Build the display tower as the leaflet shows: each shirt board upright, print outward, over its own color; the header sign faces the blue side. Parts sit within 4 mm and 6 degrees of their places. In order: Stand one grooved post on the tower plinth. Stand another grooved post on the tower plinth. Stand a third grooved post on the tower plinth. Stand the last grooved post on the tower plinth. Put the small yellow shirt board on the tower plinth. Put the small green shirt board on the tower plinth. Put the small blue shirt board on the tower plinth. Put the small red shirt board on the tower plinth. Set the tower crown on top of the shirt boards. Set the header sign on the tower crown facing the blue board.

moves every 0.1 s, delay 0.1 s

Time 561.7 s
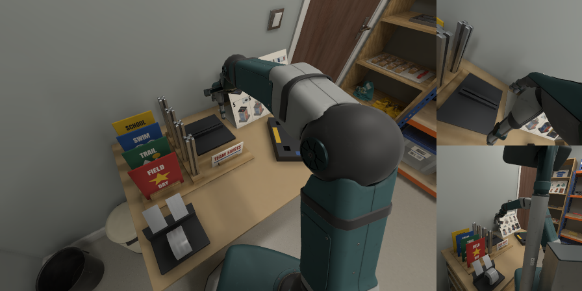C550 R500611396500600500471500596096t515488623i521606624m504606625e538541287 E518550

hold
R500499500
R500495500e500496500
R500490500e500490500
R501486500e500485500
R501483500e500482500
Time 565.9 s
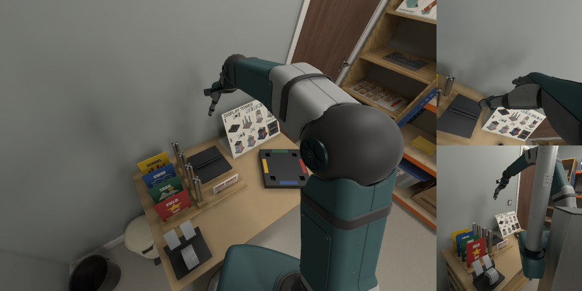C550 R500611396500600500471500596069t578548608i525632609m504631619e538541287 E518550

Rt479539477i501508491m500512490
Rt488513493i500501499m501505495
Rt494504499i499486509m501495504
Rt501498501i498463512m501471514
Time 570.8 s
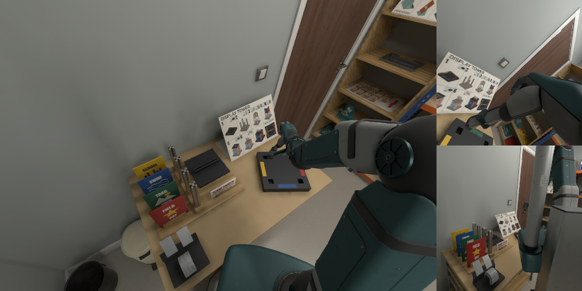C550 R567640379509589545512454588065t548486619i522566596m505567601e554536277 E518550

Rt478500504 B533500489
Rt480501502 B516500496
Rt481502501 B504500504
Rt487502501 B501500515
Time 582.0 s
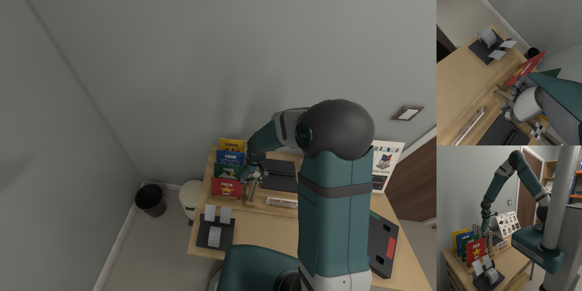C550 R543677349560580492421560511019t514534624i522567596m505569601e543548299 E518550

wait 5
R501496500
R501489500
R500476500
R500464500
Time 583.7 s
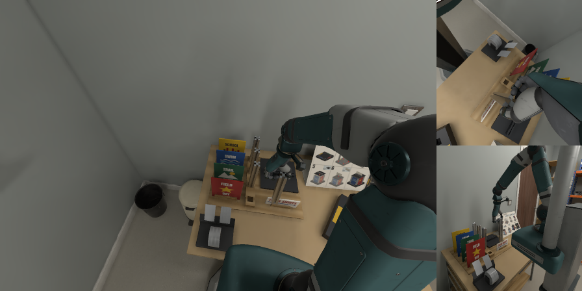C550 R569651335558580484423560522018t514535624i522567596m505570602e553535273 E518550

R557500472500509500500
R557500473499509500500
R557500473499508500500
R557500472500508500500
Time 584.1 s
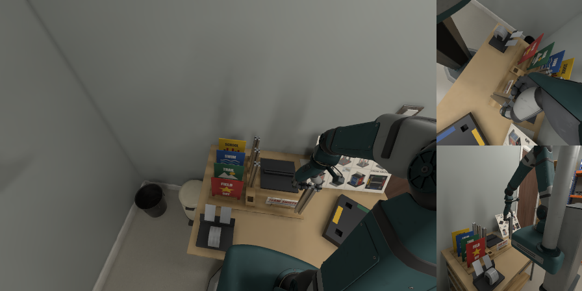C550 R593651323555580476427560531018t514535624i522567596m505570602e559534269 E518550

R557501472500508500500
R557502472500508500500
R557504473500508500500
R557506473500507500500
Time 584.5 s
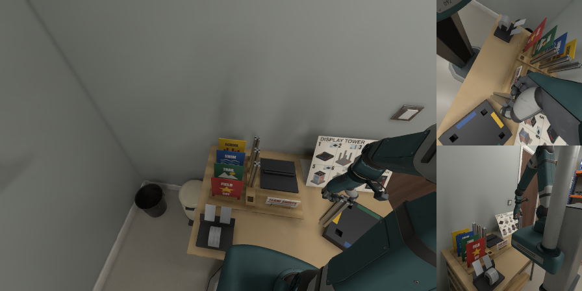C550 R617652311552580470431560540018t514535624i522567596m505570602e567535268 E518550

R557507473501507499500
R557509472501506499500
R556511472500506500500
R556513472500505500500
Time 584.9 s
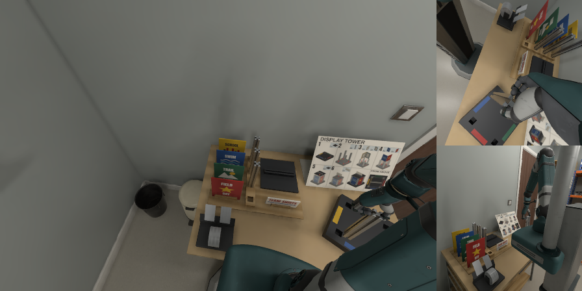C550 R640655300549580465435560546018t514535624i522567596m505570602e580539269 E518550

R556515473500504499500
R554516473501504499500
R547515476500503499500
R538514481500502499500
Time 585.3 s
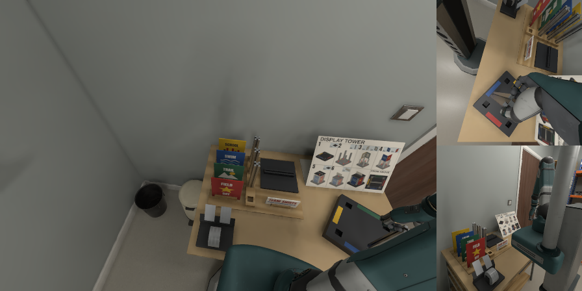C550 R662661288547580462437560550018t514535624i522567596m505570602e595547268 E518550

R526510487500502499500
R516506492
R508503496
hold
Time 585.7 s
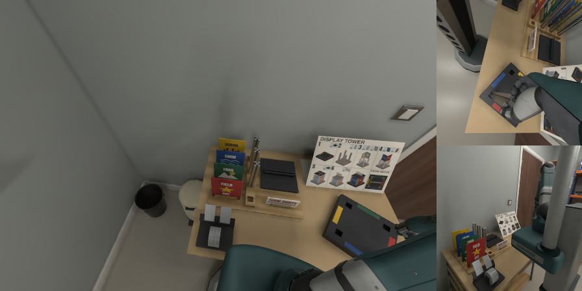C550 R670664284546580461439560551018t514535624i522567596m505570602e600551268 E518550

hold
hold
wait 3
R499503499500499500500
R498507497
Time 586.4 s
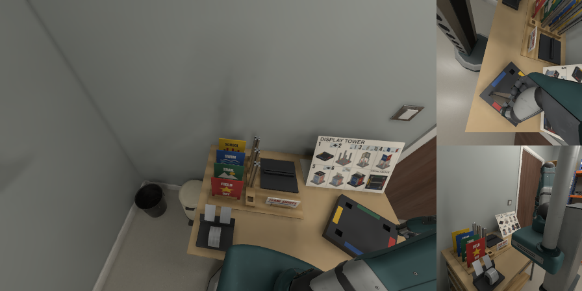C550 R670664284547580462439560551018t514535624i522567596m505570602e601551268 E518550

R498509496500499500500
R499509497
R499508499
R499508500
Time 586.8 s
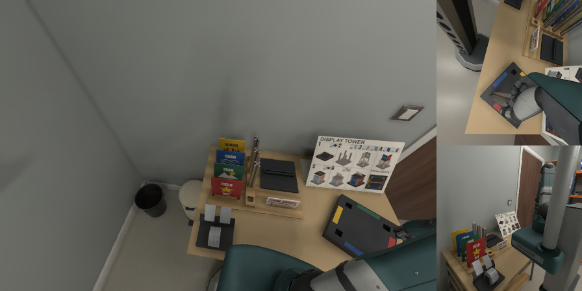C550 R670668283547580462438560550018t514535624i522567596m505570602e602552268 E518550

R500507500
R500507500
R500507500
R500506500
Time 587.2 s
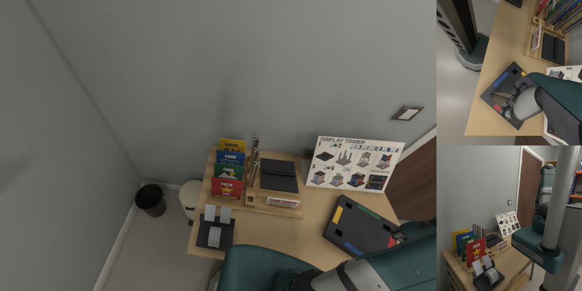C550 R669672283547580462438560550018t514535624i522567596m505570602e604553268 E518550

hold
hold
R503503498
R507506495
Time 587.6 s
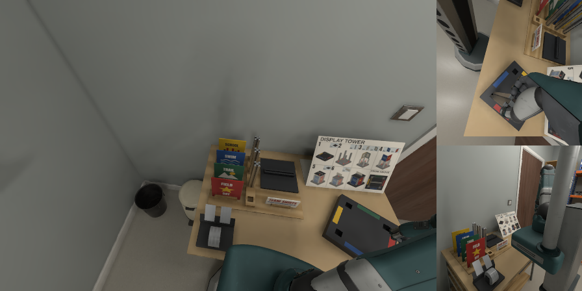C550 R670672283547580462438560550018t514535624i522567596m505570602e604554268 E518550

R510510493
R510513493
R507512496
R503508498
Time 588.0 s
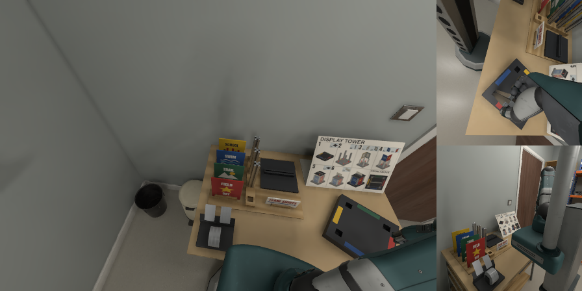C550 R673677280547580462438560550017t515535624i522566595m505570601e608557268 E518550

R500503500
R499503500
hold
hold
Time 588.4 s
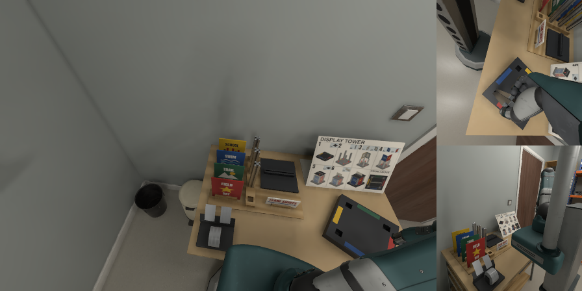C550 R674678280547580462438560550017t515535624i522566595m505569600e609558268 E518550

Rt501492500i500499500m500499500
Rt504491500
Rt506490501i500501500
Rt504488501i500501500m500501500
Rt499493500
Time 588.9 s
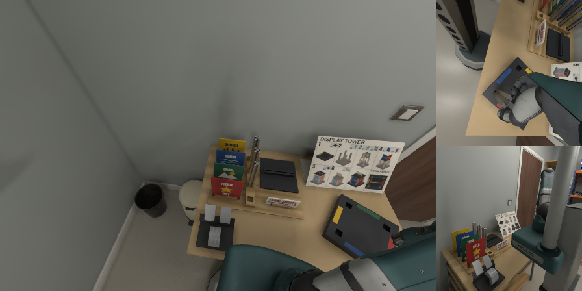C550 R674678280547580462438560550026t519526624i522566595m505568600e608558268 E518550

Rt496497500
hold
hold
Rt499501500
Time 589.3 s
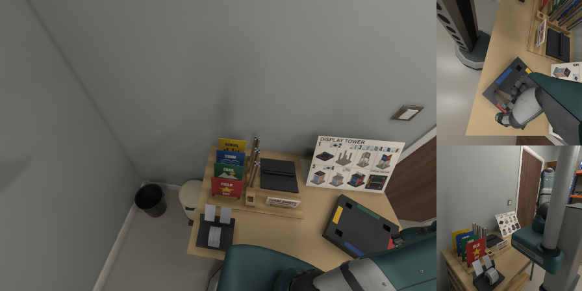C550 R674678280547580462438560550032t516521625i522566595m505569600e609558268 E518550

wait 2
R499495501
R498488501
R498475501
R496464503500499500500
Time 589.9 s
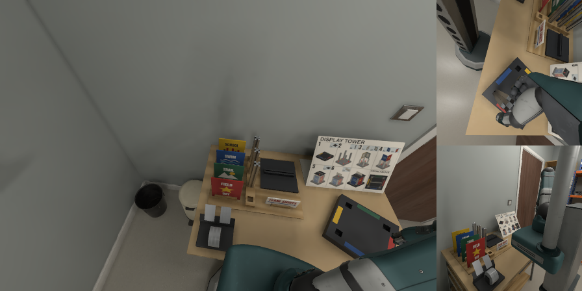C550 R673675281547580462438560550031t516521624i522566595m505569600e606555267 E518550

R484463512500498500500
R469469522500496500500
R456482531500495501500
R450493536500494501500
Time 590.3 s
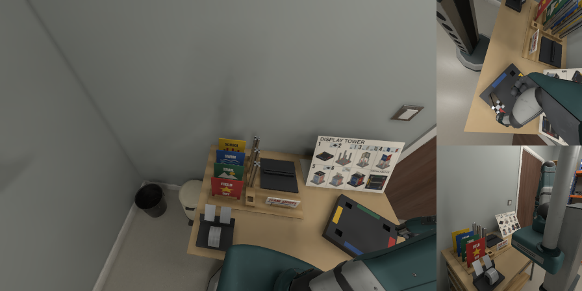C550 R664661287549580465436561548031t516521624i522566595m505569600e594546268 E518550

R448500537500494501500
R447501538500494500500
R447500538500494500500
R447500537500494500500
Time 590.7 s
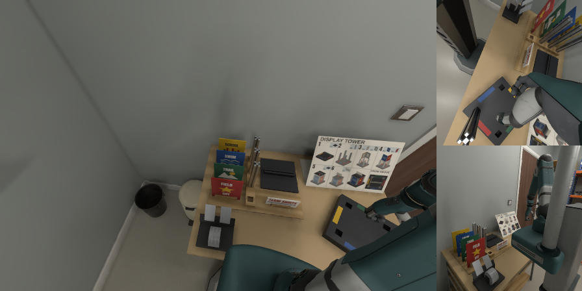C550 R642660303552580469432560542031t516521624i522566595m505569600e582541273 E518550

R447501537500494501500
R447501538500493501500
R447501538500493500500
R447501538500494500500
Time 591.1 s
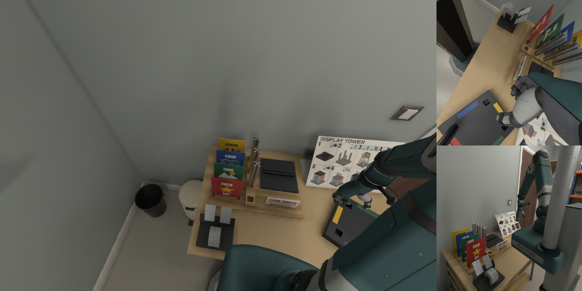C550 R620660319554580474428560535031t516521624i522566595m505569600e572539277 E518550

R447501538500494500500
R448501538500494500500
R447501538500493500500
R447500538500493500500
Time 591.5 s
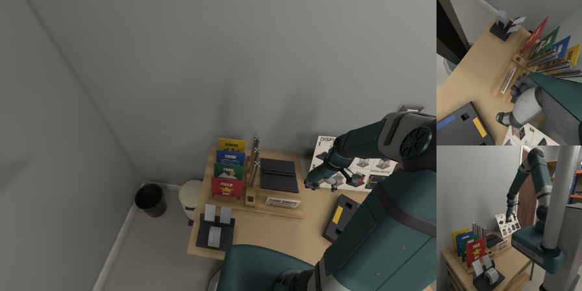C550 R598660335556580479425560529031t516521624i522566595m505569600e564540283 E518550

R447500538500494500500
R447501538500494500500
R447501538500494500500
R448501538500493500500
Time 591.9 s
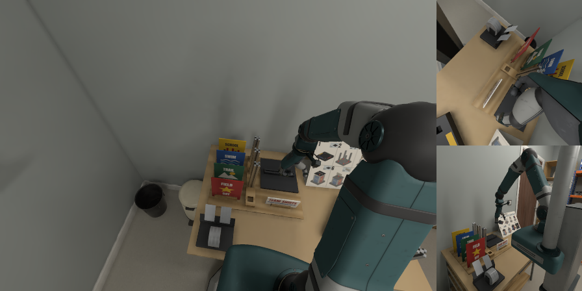C550 R576660351558580484423560521031t516521624i522566595m505569600e556543292 E518550

R448501538500493500500
R449502537501494500500
R455505533501495500500
R464508526501496500500
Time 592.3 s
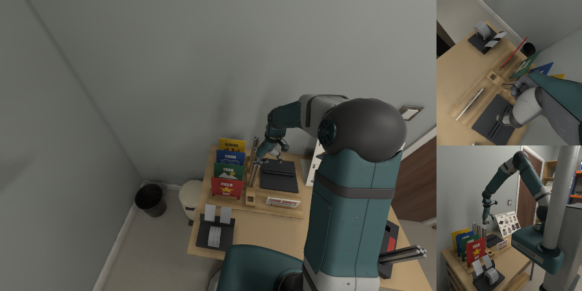C550 R554660366559580489421560514031t516521624i522566595m505569600e548549301 E518550

R478511516500497500500
R490512508
R497508503
R500503501501500500500
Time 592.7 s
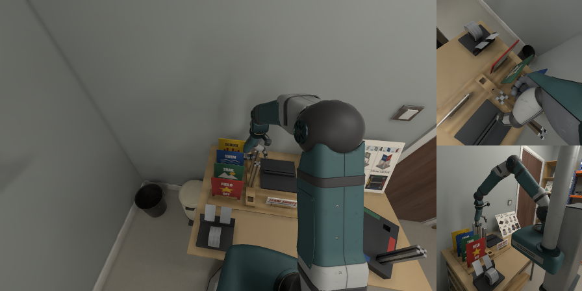C550 R546664372560580491421560511031t516521624i522566595m505569600e545554306 E518550

R500500500
hold
hold
hold
hold
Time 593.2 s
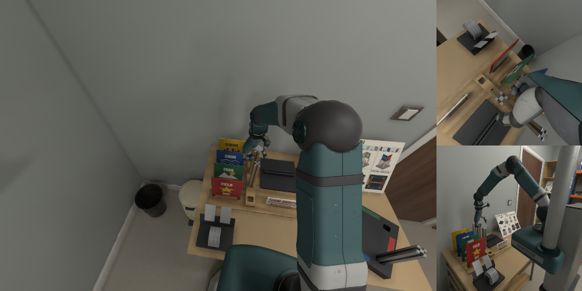C550 R546665372560580491421560512031t516521624i522566595m505569600e545553305 E518550

R500504497
R500508494
R499515493
R499520493
R499523496
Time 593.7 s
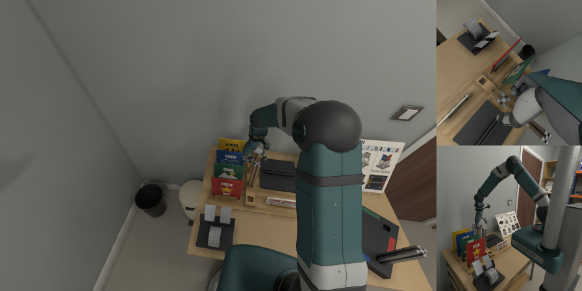C550 R546669370560580491421560512031t516521624i522566595m505569600e544555307 E518550

R500521498
R502515499
R503510499
R502505500
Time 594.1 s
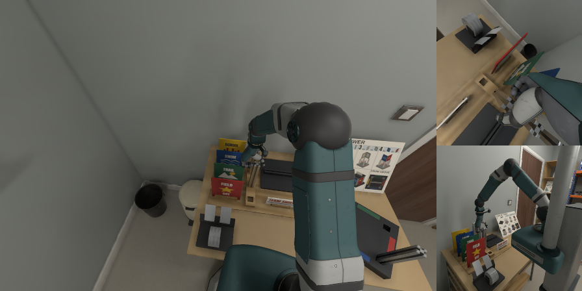C550 R546677369560580491421560512031t516521624i522566595m505569600e544557310 E518550

hold
hold
hold
Rt498506501
Rt499514498
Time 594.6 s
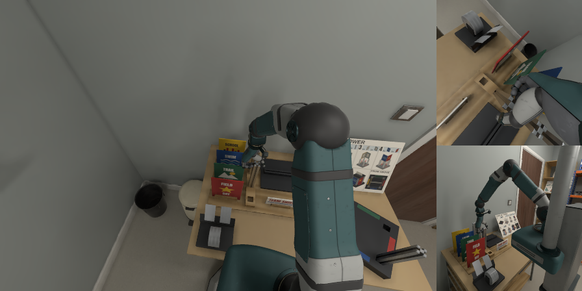C550 R546678369560580491421560512031t515521625i522566595m505569600e544558310 E518550

Rt500515497
Rt502515497
Rt502514496
Rt501513496m500499500
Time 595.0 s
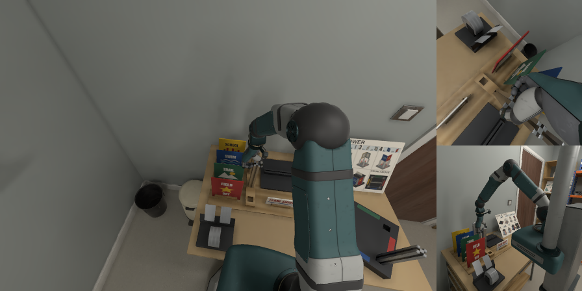C550 R546678369560580491421560512019t515534623i522567595m505570600e544558310 E518550

Rt501513496i500499500
Rt501513496
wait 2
R500495500
R500488500
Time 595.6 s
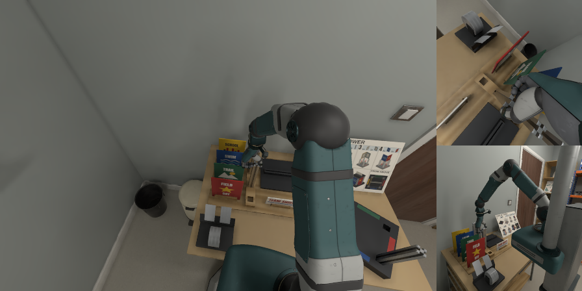C550 R546677369560580491421560512018t515536623i522568595m505571600e544557309 E518550

R501476500
R503466498
R513463494
R527466490
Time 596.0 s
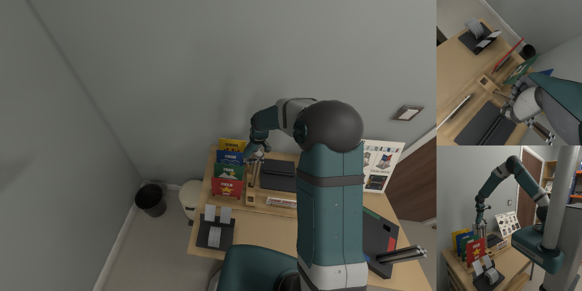C550 R549665368560580492421560512018t515537623i522568595m505571600e546551303 E518550

R542475485
R552483481
R556488480
R557489479
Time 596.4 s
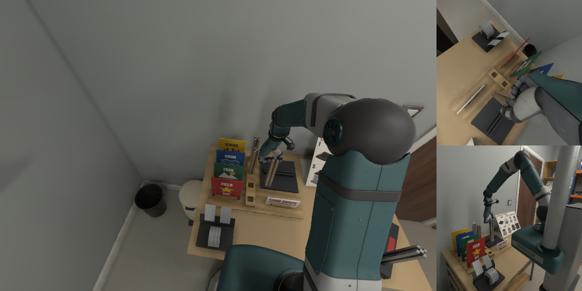C550 R569656361560580492421560512018t515537623i522568595m505571600e554545294 E518550

R558491479500501500500
R558492479500503500500
R558494480500505500500
R558496480499506500500
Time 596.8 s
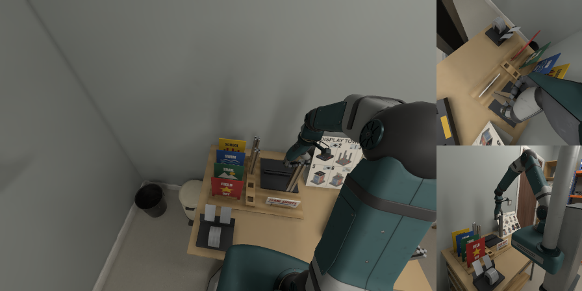C550 R593653352559580489422560515018t515537623i522568595m505571600e563542289 E518550

R559498481500508500500
R559500481500509500500
R559502481500511500500
R559505481500513500500
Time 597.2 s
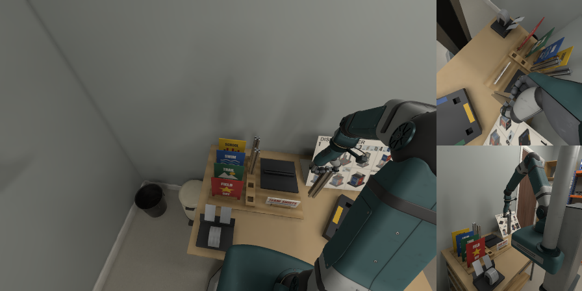C550 R617653344557580481424560524018t515537623i522568595m505571600e573544287 E518550

R559506482500514500500
R559507482500513500500
R559507481500512500500
R559508481501511499500
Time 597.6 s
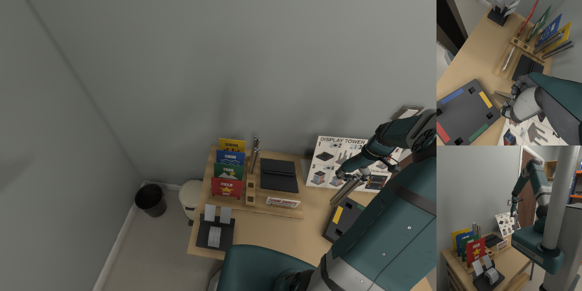C550 R642656335552580471430560538018t515537623i522568595m505571600e586550287 E518550

R559508481501509499500
R559509481500508500500
R559509480500507500500
R559509480501506499500
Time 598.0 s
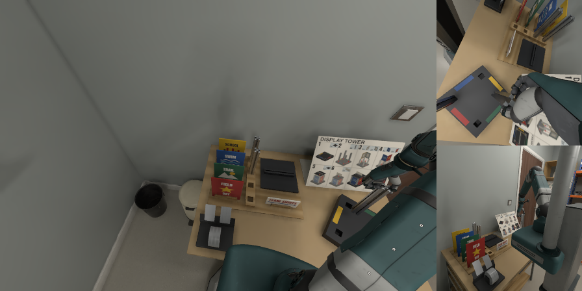C550 R667659327548580464435560546018t515537623i522568595m505571600e600559287 E518550

R558509480501504499500
R556509481500503499500
R549509483500503500500
R540508486
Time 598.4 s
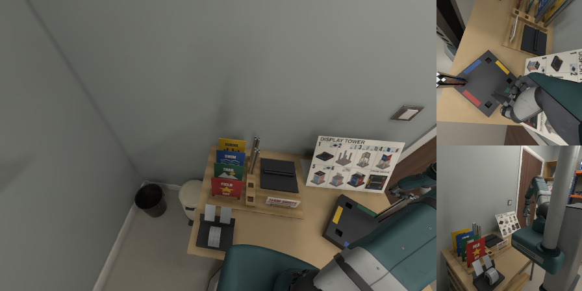C550 R689663318546580462438560550018t515537623i522568595m505571600e613573285 E518550

R527505491501501499500
R516502495
R507501497
R503500499
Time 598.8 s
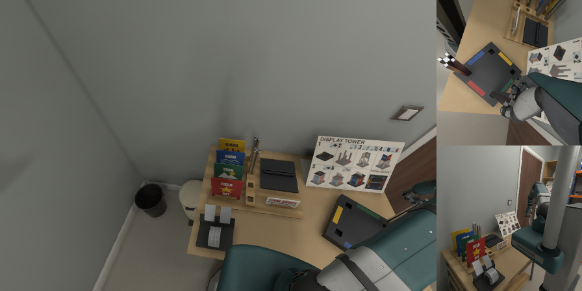C550 R698664315546580462438560551018t515537623i522568595m505571600e618580284 E518550

hold
hold
hold
hold
hold
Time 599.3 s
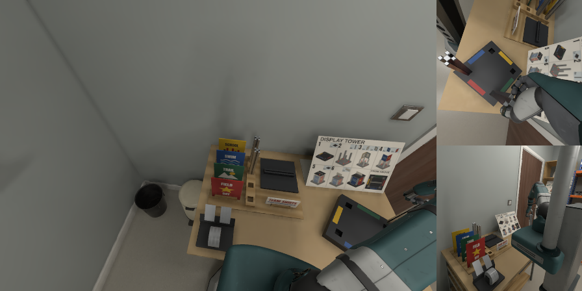C550 R698664316546580462439560551018t515537623i522568595m505571600e618580284 E518550

R500505499500500500500
R501510499500499500500
R501512499
R501510500500499500500
R500509500
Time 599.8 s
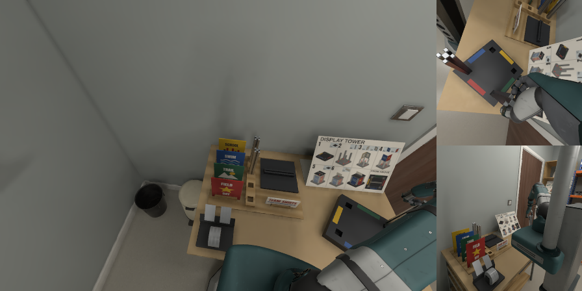C550 R698668315547580462438560550018t515537623i522568595m505571600e619582284 E518550

R500508500
R500508500
R499509500
R500509500
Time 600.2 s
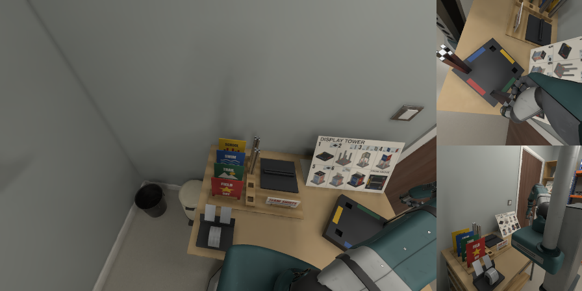C549 R699671316547580462438560550017t515537623i522567594m505570599e620583285 E518550

hold
Rt502512496
Rt503512496
R500506500
